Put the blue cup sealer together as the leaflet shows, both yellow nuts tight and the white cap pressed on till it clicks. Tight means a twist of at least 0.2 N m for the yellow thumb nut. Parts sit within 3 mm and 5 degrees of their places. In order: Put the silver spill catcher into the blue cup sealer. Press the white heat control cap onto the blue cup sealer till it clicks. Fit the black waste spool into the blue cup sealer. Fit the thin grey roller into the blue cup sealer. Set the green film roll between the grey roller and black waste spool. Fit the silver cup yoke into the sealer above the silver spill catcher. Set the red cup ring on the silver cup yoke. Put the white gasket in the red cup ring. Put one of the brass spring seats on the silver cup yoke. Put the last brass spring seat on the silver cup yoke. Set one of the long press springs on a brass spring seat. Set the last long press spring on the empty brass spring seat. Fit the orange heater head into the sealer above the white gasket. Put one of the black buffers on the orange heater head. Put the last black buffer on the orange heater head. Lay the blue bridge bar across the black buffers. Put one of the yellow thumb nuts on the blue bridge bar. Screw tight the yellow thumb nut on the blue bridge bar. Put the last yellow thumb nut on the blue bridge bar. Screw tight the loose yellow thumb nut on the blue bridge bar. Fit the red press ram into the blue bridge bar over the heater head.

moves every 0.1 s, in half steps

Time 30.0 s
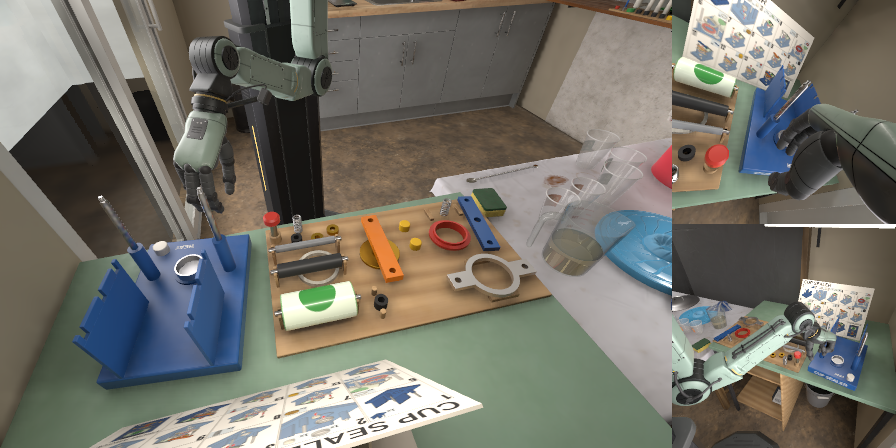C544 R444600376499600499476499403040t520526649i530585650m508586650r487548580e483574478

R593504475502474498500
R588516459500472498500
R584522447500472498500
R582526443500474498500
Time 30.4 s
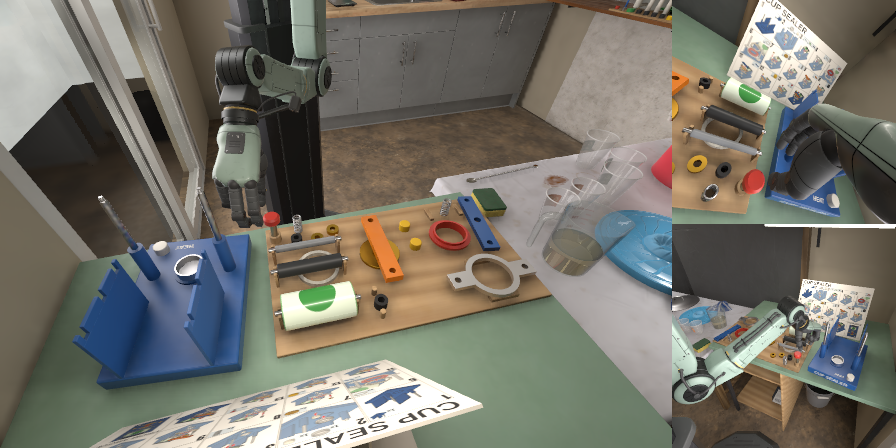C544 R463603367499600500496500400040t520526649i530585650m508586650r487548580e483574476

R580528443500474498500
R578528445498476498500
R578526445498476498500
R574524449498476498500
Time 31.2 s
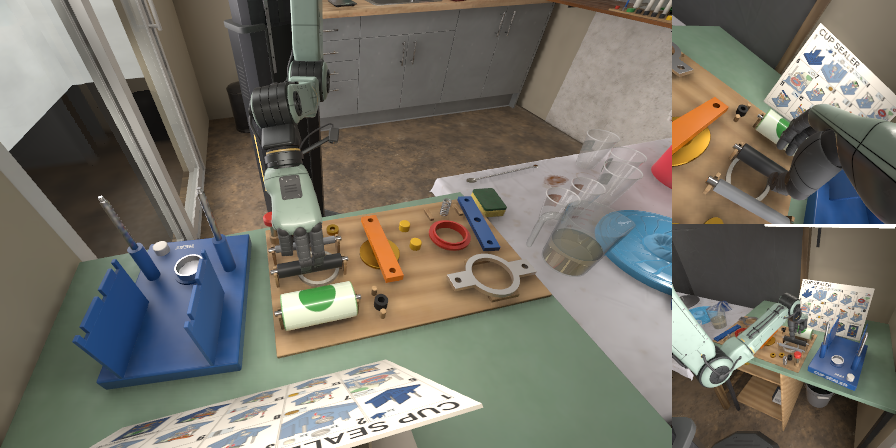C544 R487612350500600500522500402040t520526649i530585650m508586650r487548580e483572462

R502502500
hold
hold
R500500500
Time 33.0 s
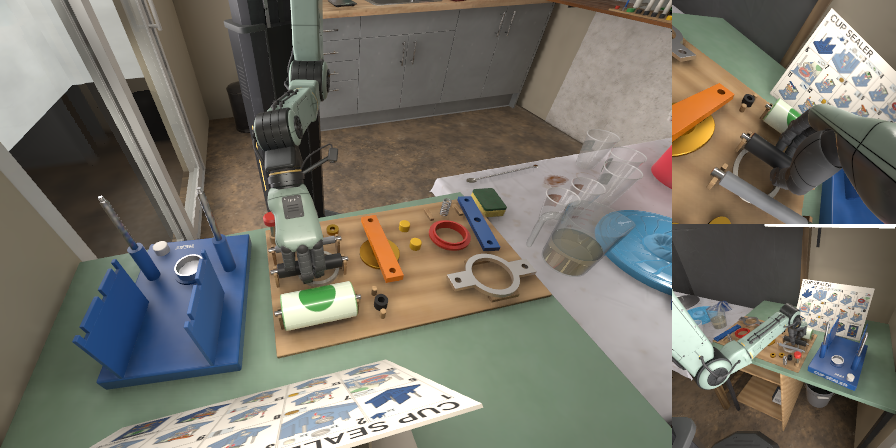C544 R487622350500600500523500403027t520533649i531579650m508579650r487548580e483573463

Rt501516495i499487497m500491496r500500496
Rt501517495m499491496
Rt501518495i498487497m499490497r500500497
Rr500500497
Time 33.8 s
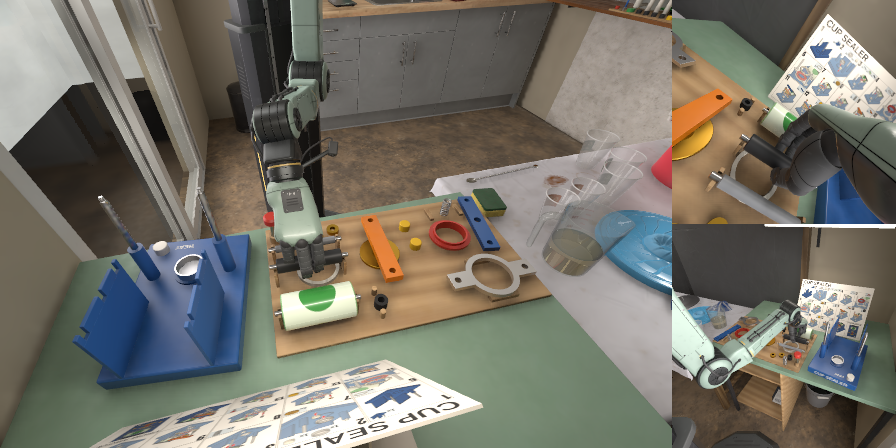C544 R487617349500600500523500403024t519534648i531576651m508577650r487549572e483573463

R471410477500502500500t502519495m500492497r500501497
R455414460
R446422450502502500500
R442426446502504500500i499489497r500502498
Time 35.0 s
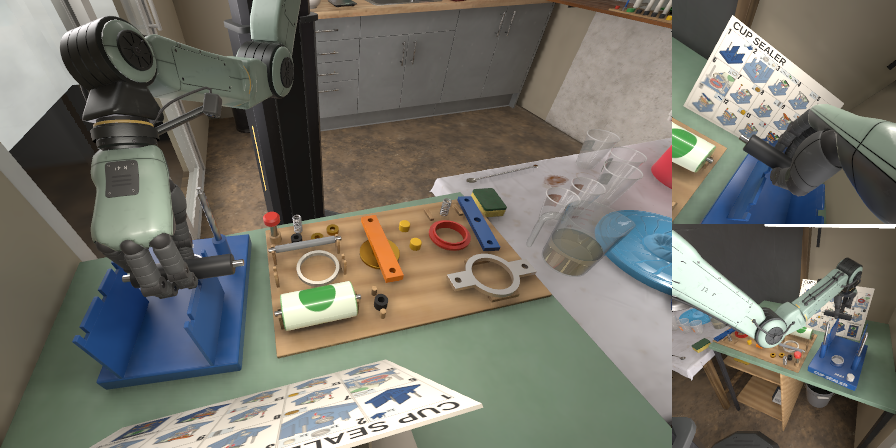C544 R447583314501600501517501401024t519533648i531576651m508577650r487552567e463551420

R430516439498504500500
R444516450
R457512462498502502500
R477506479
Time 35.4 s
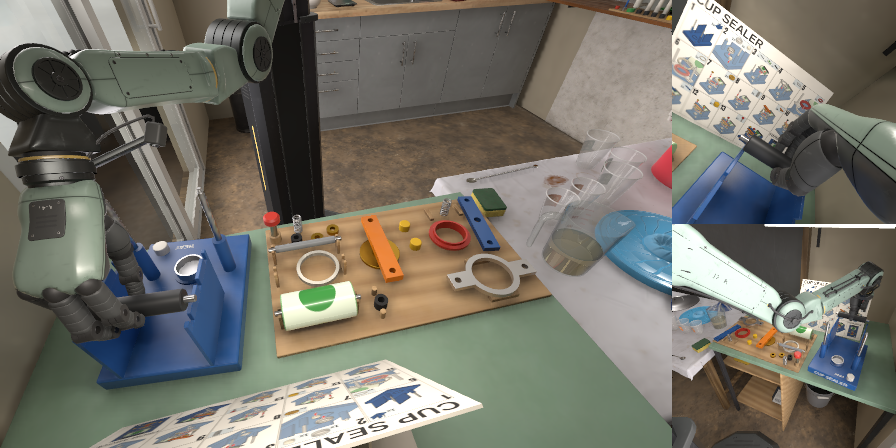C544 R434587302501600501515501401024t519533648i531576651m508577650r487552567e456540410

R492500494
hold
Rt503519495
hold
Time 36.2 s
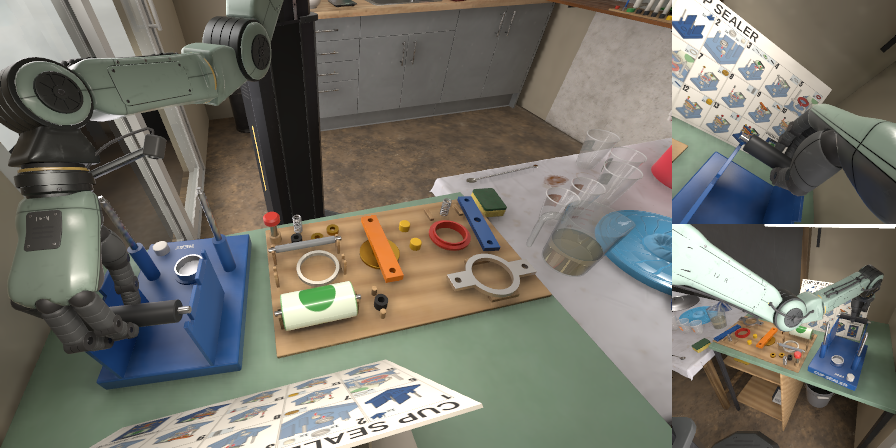C544 R433590301500600500512500401024t520533648i531576651m508577650r487552567e456540410

R500522498
R500520500
R500516500
R500516500
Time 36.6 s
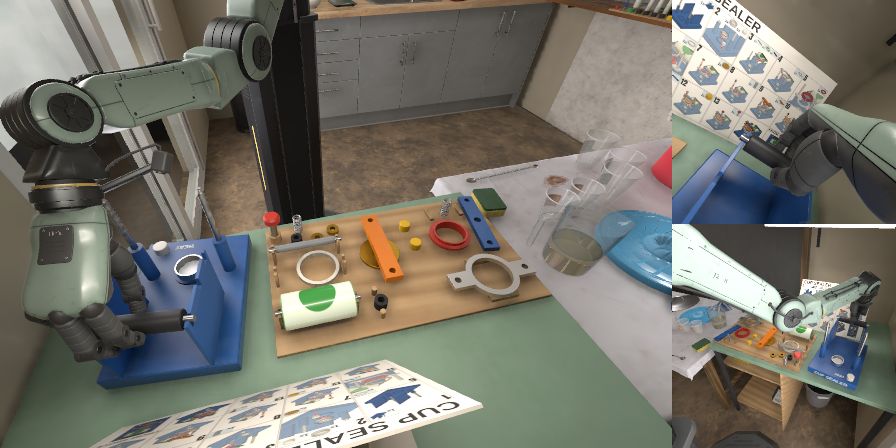C544 R433594301500600500512500401024t520533648i531576651m508577650r487552567e456541410

R500514500
hold
R500502502
hold
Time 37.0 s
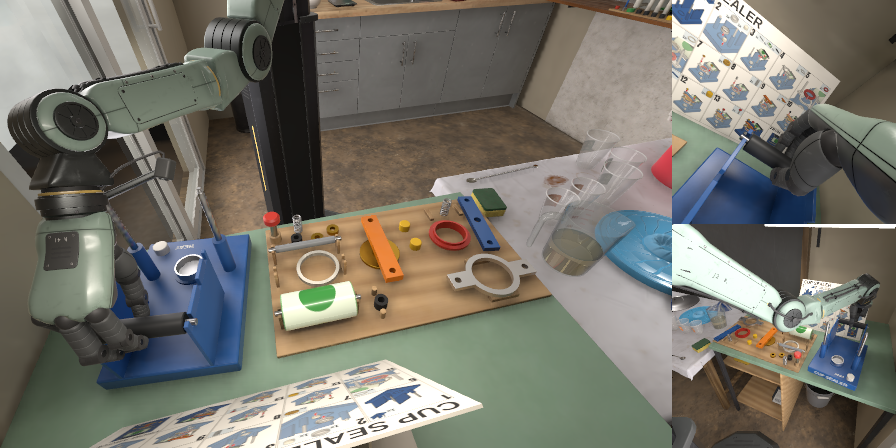C544 R433596301500600500512500401024t520533648i531576651m508577650r487552567e456541410

hold
R500502500t503515496i498492497m500494497
Rt501505499i499497499m500498499
Rt500499500i500501500m500501500
R500502500
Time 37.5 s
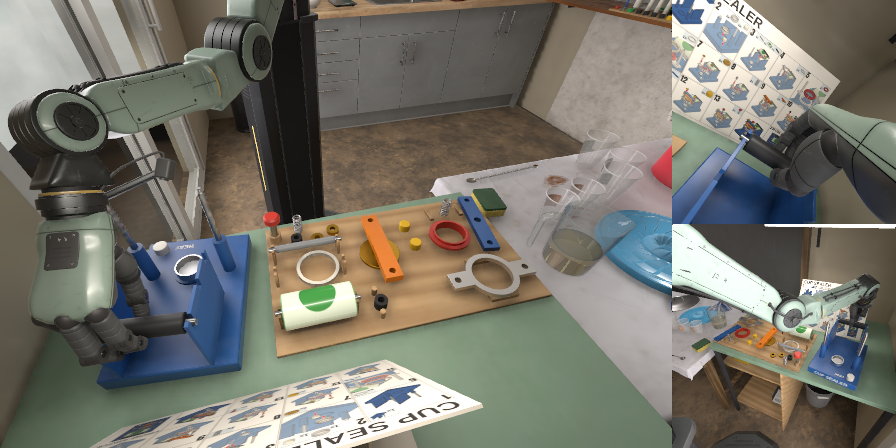C544 R433596301500600500512500401026t520532649i531577651m508578650r487552567e456541410

Rt500499500i500501500m500501500
Ri500501500m500501500
Rt500497500i500503500m500503500
Rt500495500i500506500m500505500r500498504
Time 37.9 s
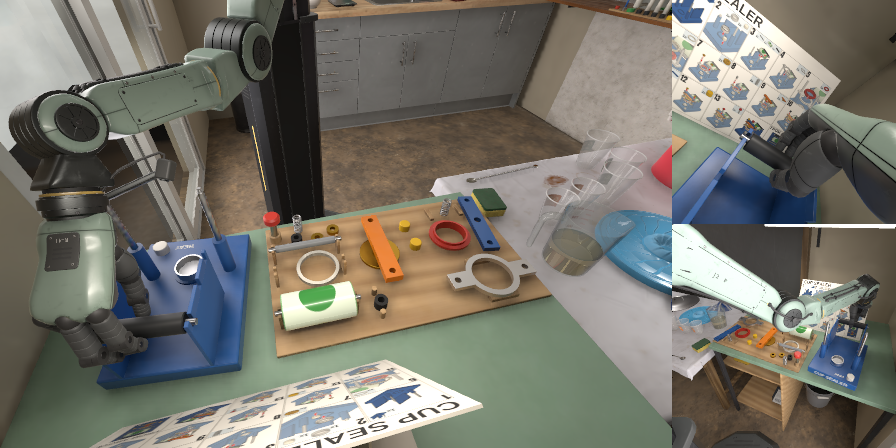C544 R433597301500600500512500401031t519530649i531580651m508580650r487552567e456541410

Rr500497507
Rt500499500i500503499r500497508
R500496500t500501500r500499507
R500476500t500502500r500500505
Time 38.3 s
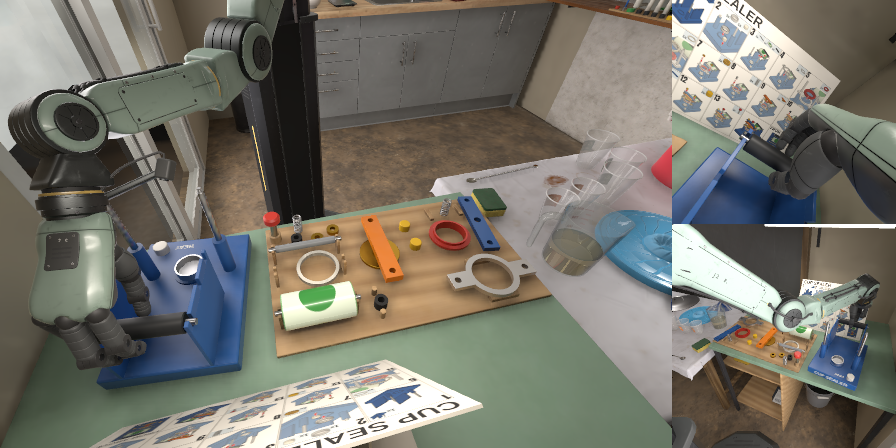C544 R433596301500600500512500401037t519528649i531584650m508584650r487549577e456541410

R502452502t500503500i500498500m500498500r500500504
R513436515t500505500i500496500m500496500
R527434531i500496500m500496500
R540450550502498500500t500505499i499499500m500498499
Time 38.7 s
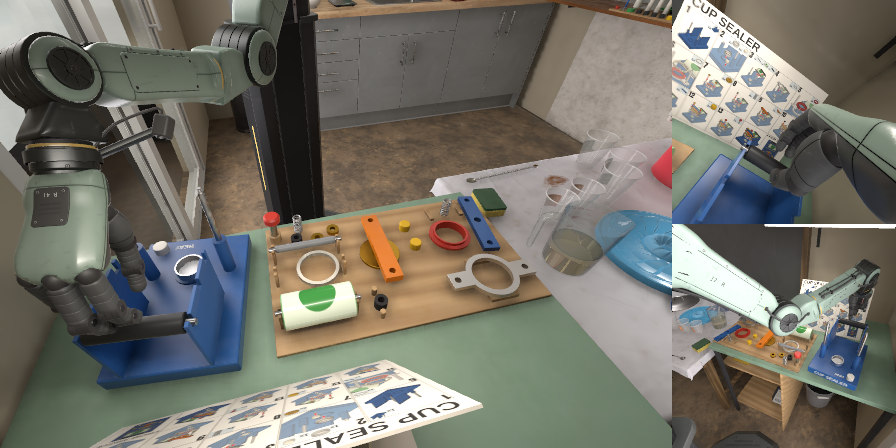C544 R437582306500600499512499401028t520532649i531580650m508580650r487549580e458544413

R550470562502496500500t499500500i500499500m500499500
R558496568502496498500t500502500i500499500m500498500
R561522572502496498500t501507499i500496499m500496499r500500497
R561542574502494500500t500499500i500500501m500501500r500499500
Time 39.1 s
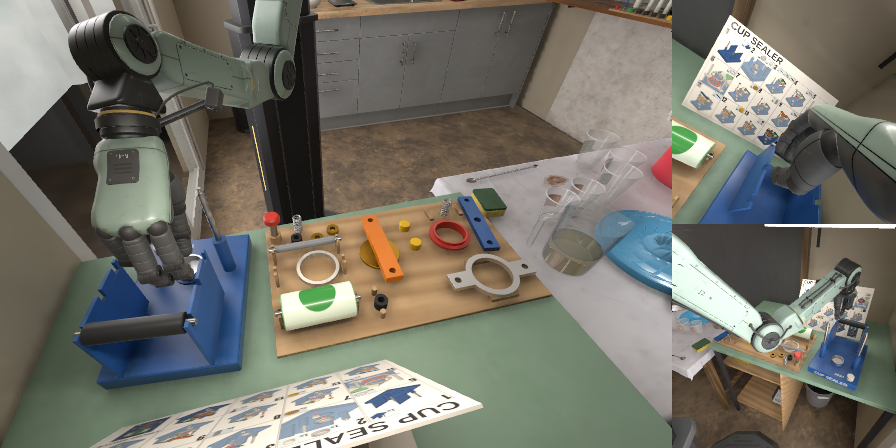C544 R447582319500600499514499401024t520535648i531579650m508578649r487549579e465555425

R559550572t500498500i500501500m500502500r500500501
R559552572502496498500m500502501
R557552572502496498500
R557552570502496498500
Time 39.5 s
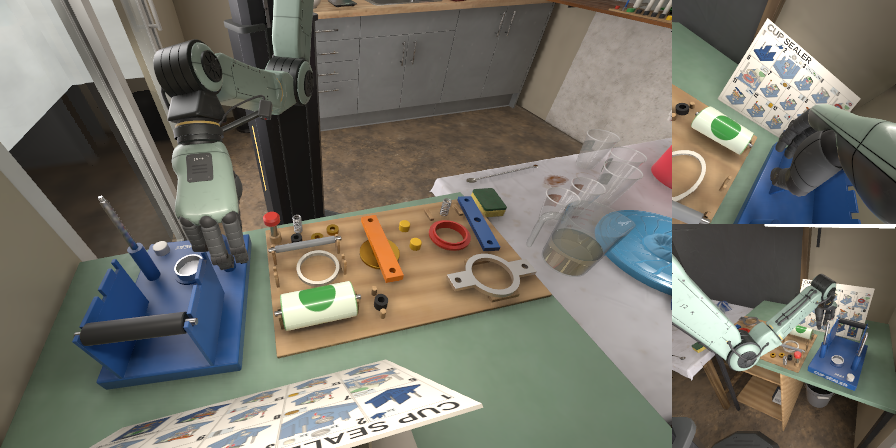C544 R462594337500600499517499402027t519534648i531579650m508579650r487548580e473566442

R557552570502496498500
R557552570502494500500
R557552570
R556550568502496500500
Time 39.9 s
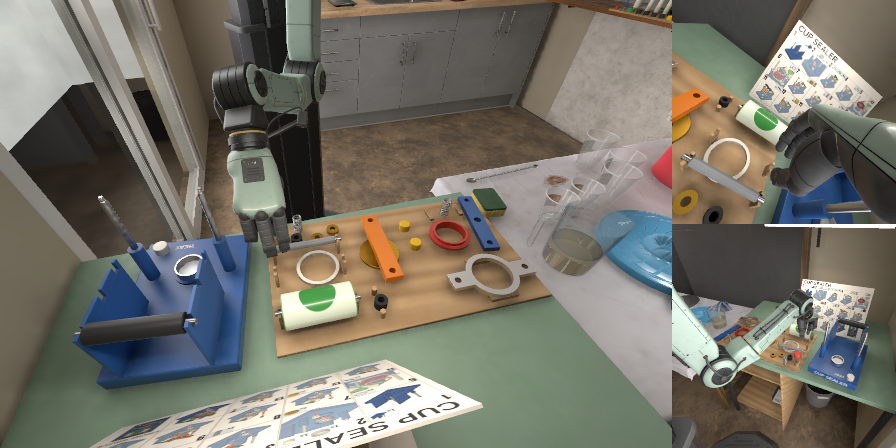C544 R473604351500600500520500402027t519534648i531580650m508579650r487549580e480572460

R554548566500496498500
R546540556500496498500
R534530541
R519518525
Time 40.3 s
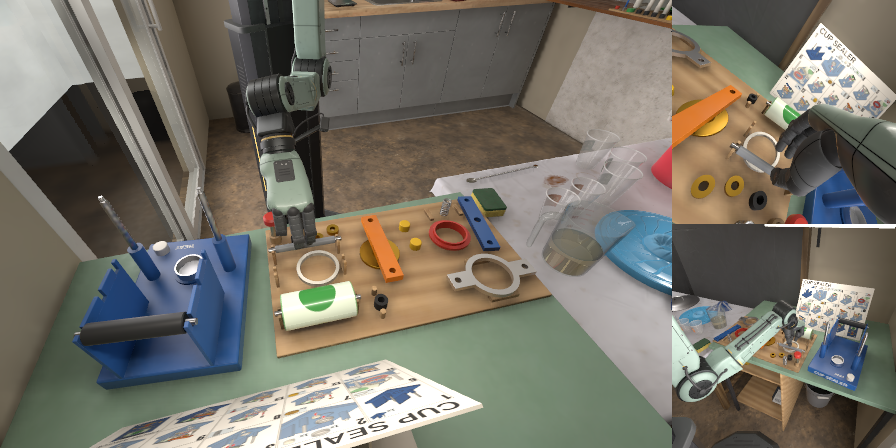C544 R484613364500600500523500403027t519533648i531580650m508579650r487549580e484574475

hold
hold
hold
hold
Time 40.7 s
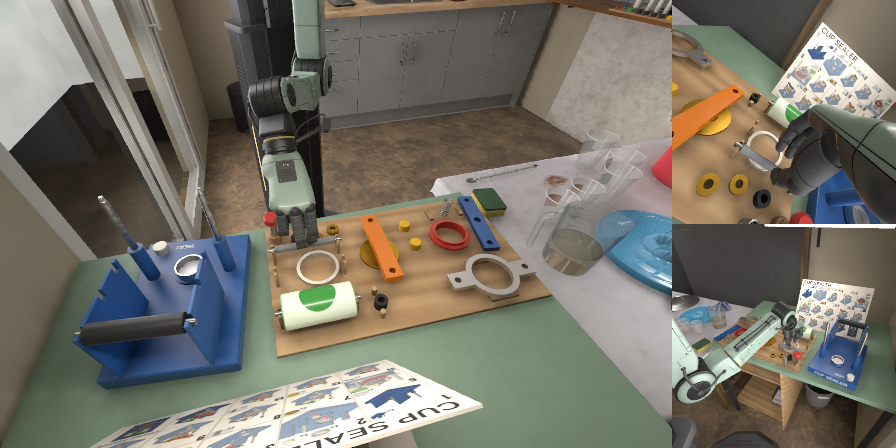C544 R484614364500600500523500403027t519533648i531580650m508579650r487549580e484574476

R500514500
R500528500
R500532500
R500528498t500501501m500498500
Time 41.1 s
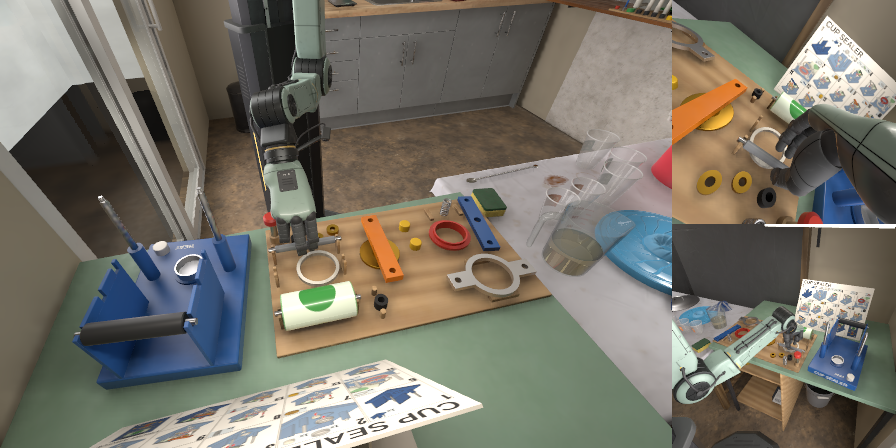C544 R484619364500600500523500403027t519533648i531580650m508579650r487549580e484574476

R500524500t500504501i500496501m500495500
R500518502t500505500i500496500m500495500
Rt500506500i500495500m500494500
R500502500t500505500i500494500m500494500
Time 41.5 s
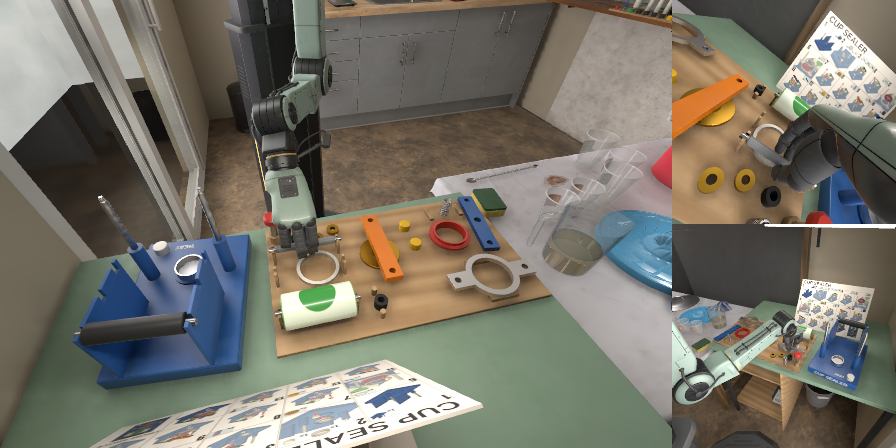C544 R484622364500600500523500403016t520539649i531575650m508573650r487549580e484574477

Rt500505500m500494500
Rt500500499i500495500m500499500
Rt500500499
Rt500509498i499496499m499495498r500500499
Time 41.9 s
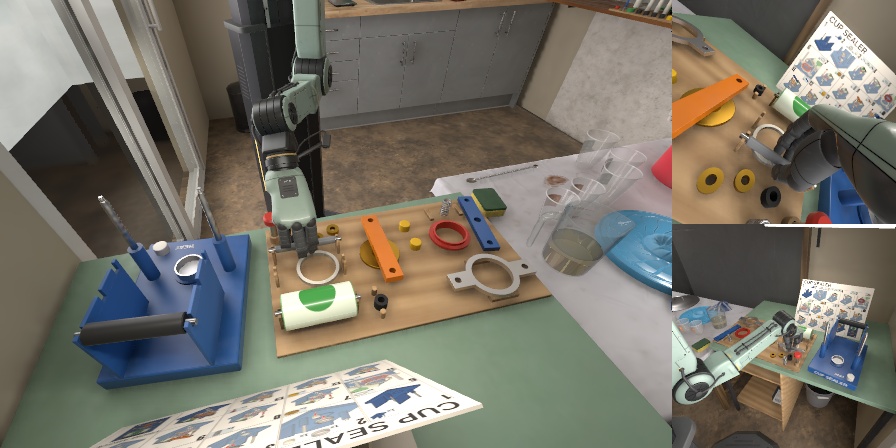C544 R484622364500600500523500403013t520539649i531571651m509571651r487549580e484574477

Rt501517495i499494497m499491496r500500496
Rt502522493i498491496m499489495
Rr500500496
Rr500500497
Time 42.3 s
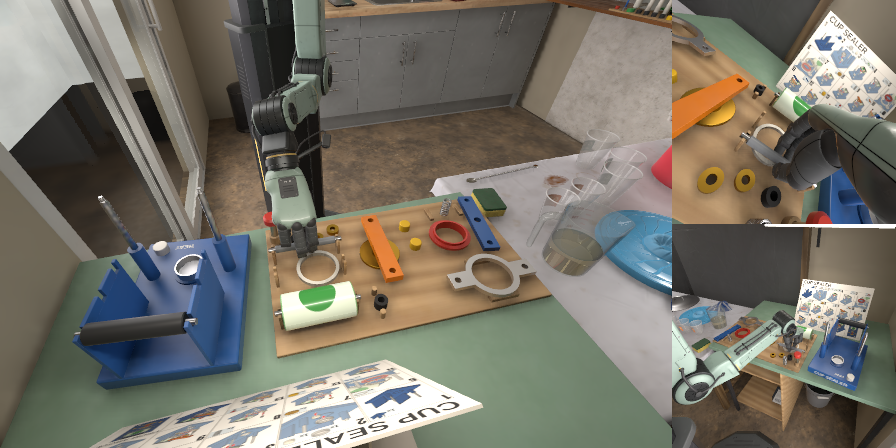C544 R484623364500600500523500403010t519541648i530571650m508570650r487549575e484574477

R500496500r500500497
R500476500r500500497
R496454496r500501497
R481440481500502500500
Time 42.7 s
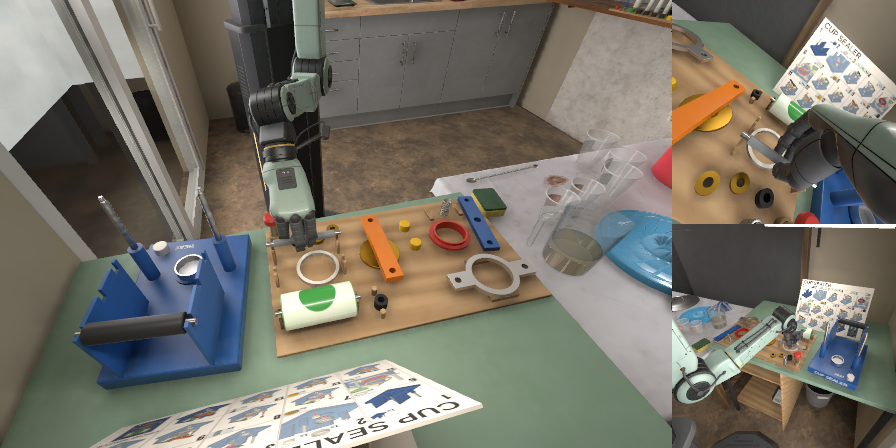C544 R483616363500600500523500403010t519541648i530571650m508570650r487549571e484574476

R465434465r500501497
R456434452502502500500
R452434446502504500500
R450432446r500501498
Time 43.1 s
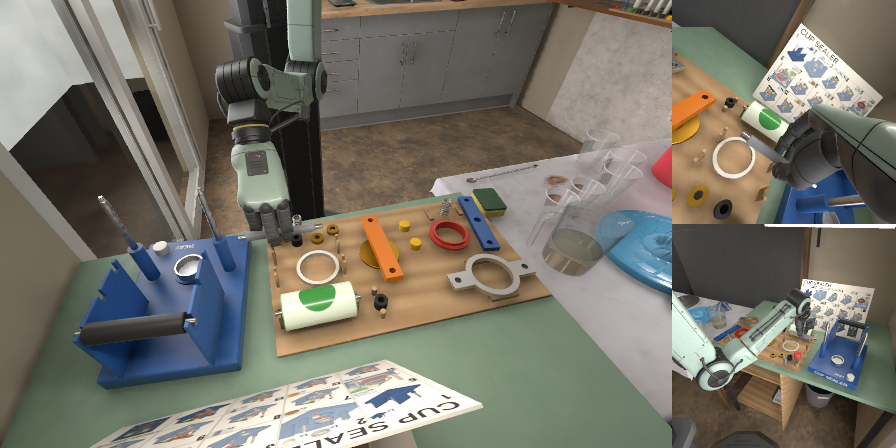C544 R473601353500600500520500402010t519541648i530571650m508570650r487550569e481572463

R450432446500502500500
R446434448
R444438448500504502500
R436448448
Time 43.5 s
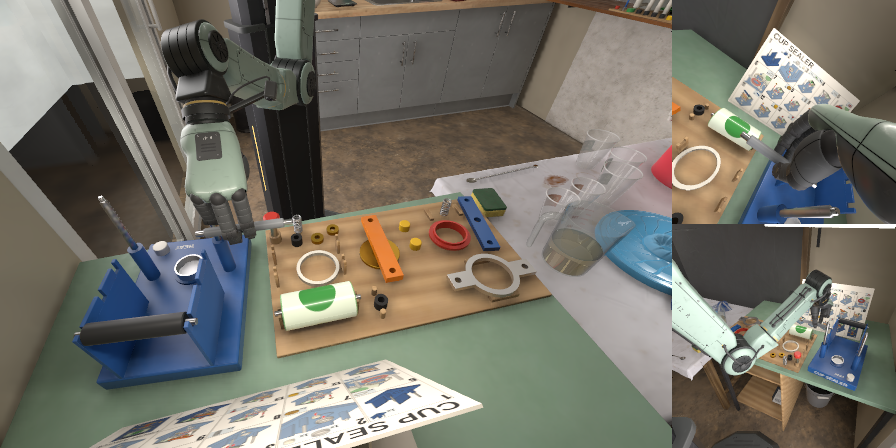C544 R461587341500600500518500402010t519541648i530571650m508570650r487551567e474567446

R428460451500504500500
R418476457
R411492463498504500500
R411510473
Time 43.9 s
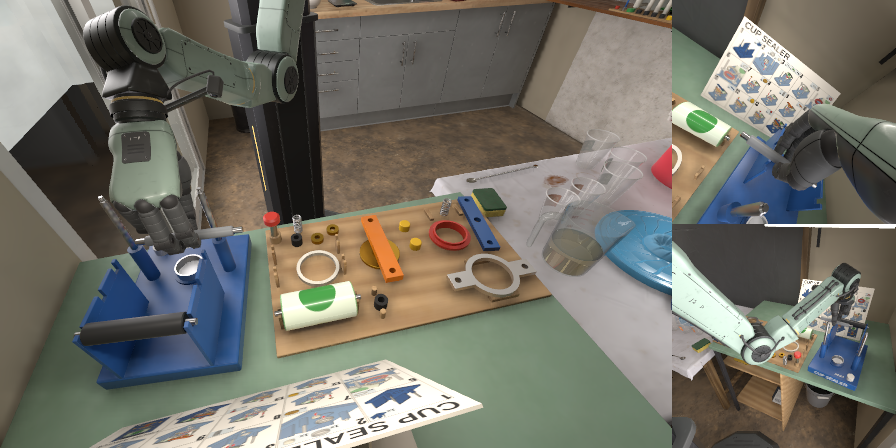C544 R445583332501600501516500401010t519541648i530571650m508570650r487551567e465561434

R417522479500504502500
R434524488
R454520492498502502500
R478510497
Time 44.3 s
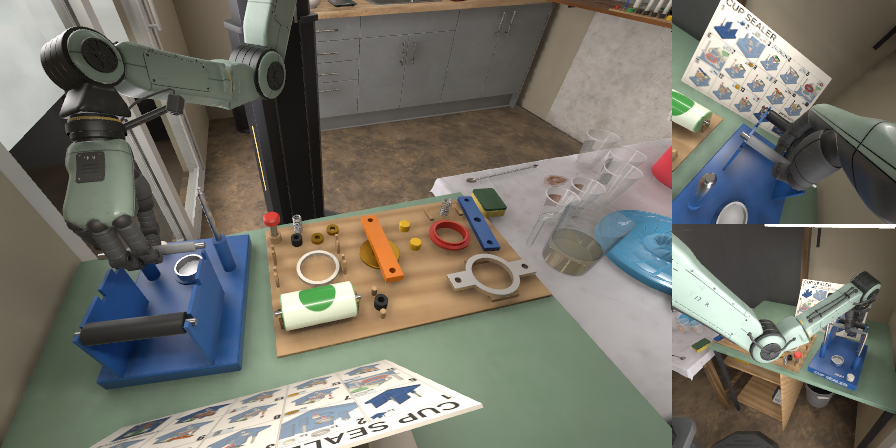C544 R429588329500600501514501401010t519541648i530571650m508570650r487551567e458557430

R496502500
hold
hold
R500500500
hold
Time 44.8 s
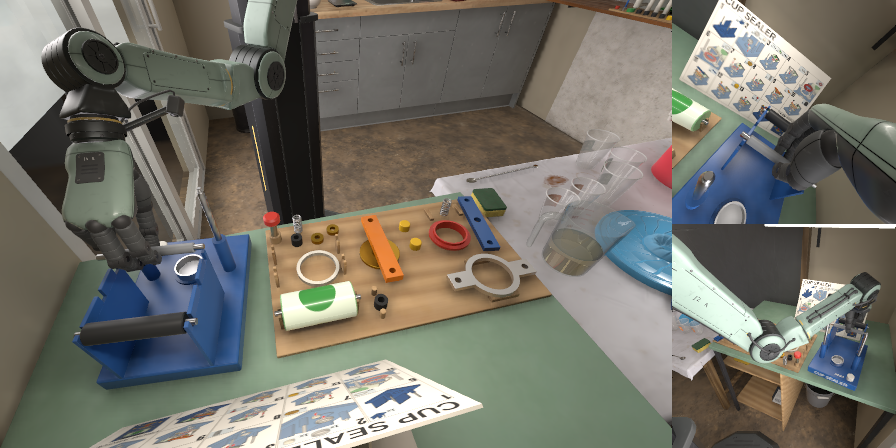C544 R429588329500600500514500401010t519541648i530571650m508570650r487551567e458557430

hold
hold
R500510502500498500500
R498522504500494500500
R498524502
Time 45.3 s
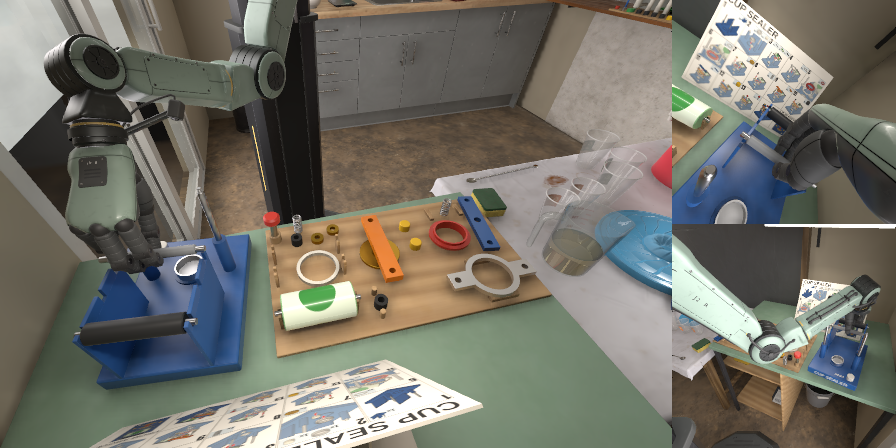C544 R429591329500600500516500401010t519541648i530571650m508570650r487551567e458557431

R500518500
R502516500t501519494r500501500
R502516500
R500516500
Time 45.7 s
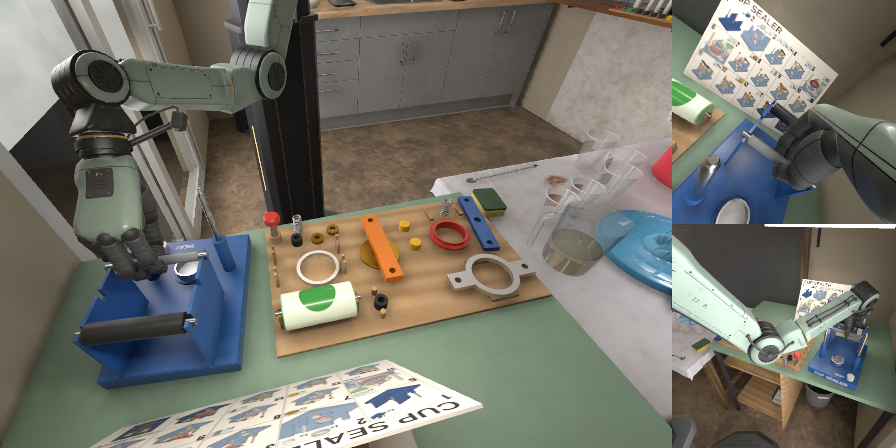C544 R429595329500600500517500401010t519541649i530571650m508570650r487552567e458558432

R500514502
R500508502
hold
hold
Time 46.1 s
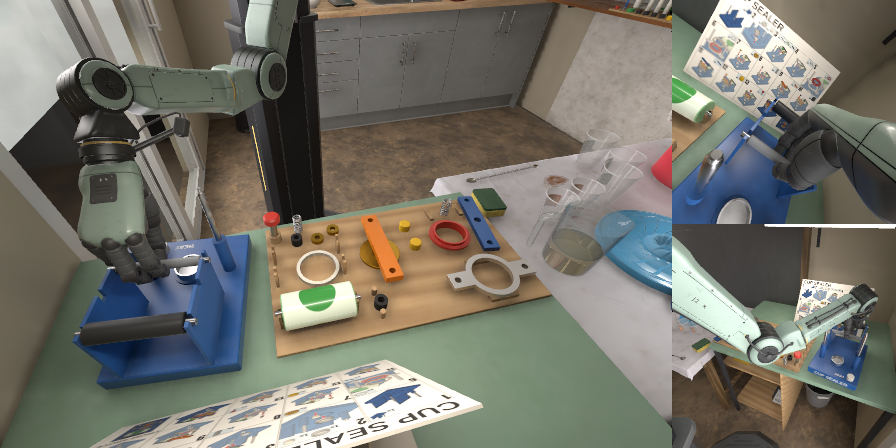C544 R429597329500600500517500401010t519541649i530571650m508570650r487552567e458558432

R500502500t501510498i499495499m500494498
Rt500499500i500499500m500499500
Ri500501500m500501500
R500504500
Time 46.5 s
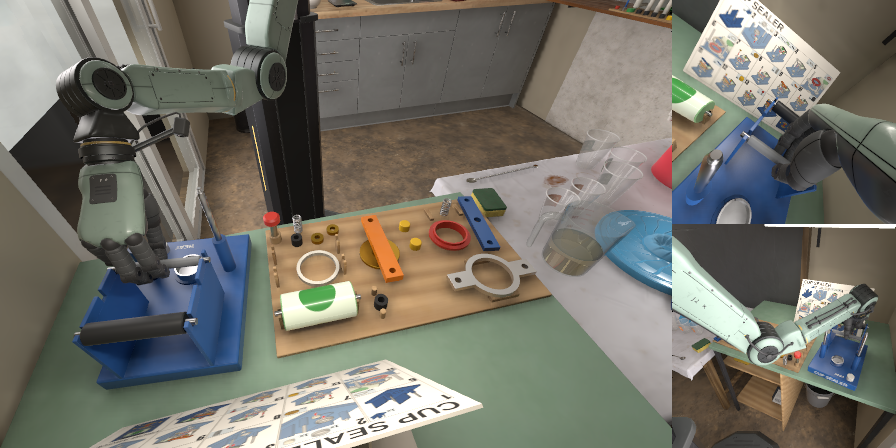C544 R429597329500600500517500401013t519539649i530572650m508572650r487552567e458558432

Rt500500499i500501500m500501500
Rt500499500i500501500m500501500
Rt500495500i500505500m500506500r500500501
Rr500498505
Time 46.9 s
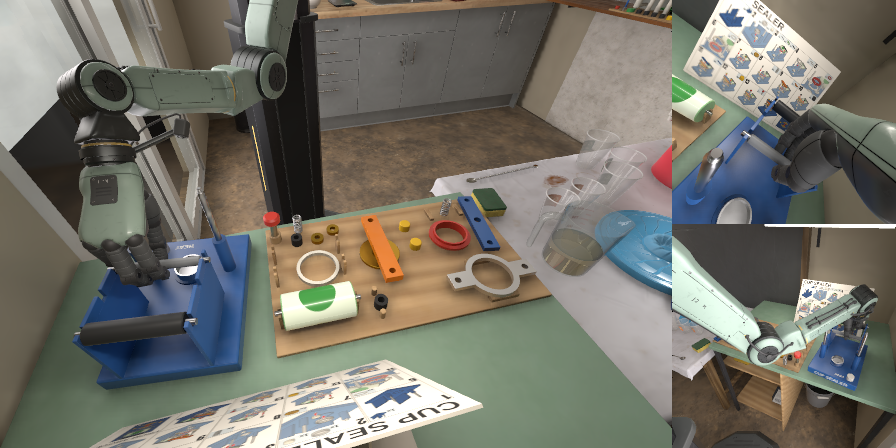C544 R429597329500600500517500401020t519536649i530575650m508575650r487552568e458558432

Rt500497500r500497508
Ri500501500r500497508
R500496500m500500499r500499506
R500478502r500500504
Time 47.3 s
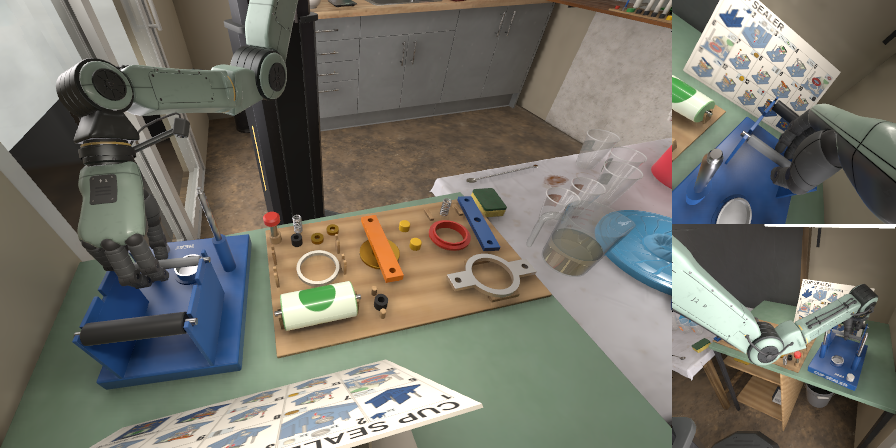C544 R429596329500600500517500401024t519535649i530577650m508578650r487548578e458558432

R502456500t500499500i500501500m500501500
R514446499t500495500i500505500m500505500
R530446499t500492500i500508500m500508500r500500501
R556462498t500490500i500510500m500510500
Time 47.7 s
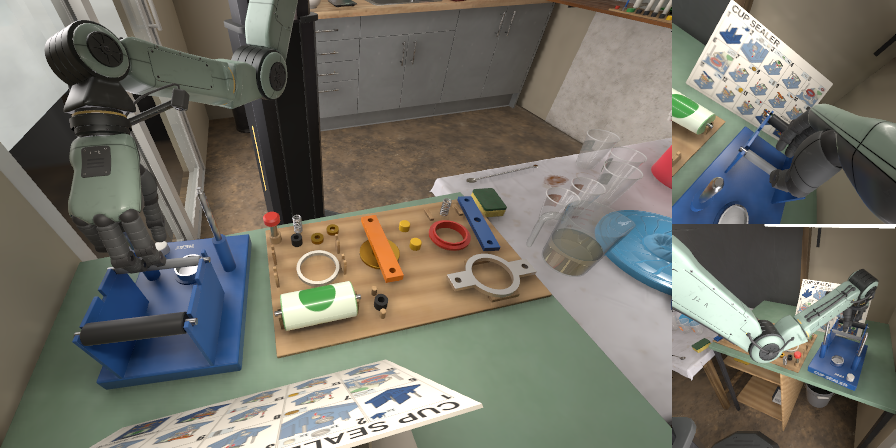C544 R432586329500600500517500401033t519530649i530582650m508582650r487549579e459557430

R578480497500498500500t500489500i500511500m500511500
R592494495t500489500i500511500m500511500
R594502496t500489500i500511500m500511500
R592514495500498498500t500490500i500510500m500509500
